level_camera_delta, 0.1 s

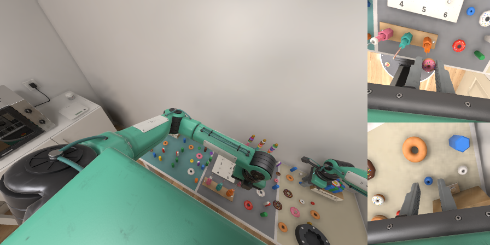R 693 758 214, -1 100 1, 67 0 74, 30. L 254 603 165, 0 100 1, 89 0 -46, 22. Base. Camera 790, 0 75 67, 100 0 0

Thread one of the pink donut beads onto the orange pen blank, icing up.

R498499501 L498501501500500500491 B500500500
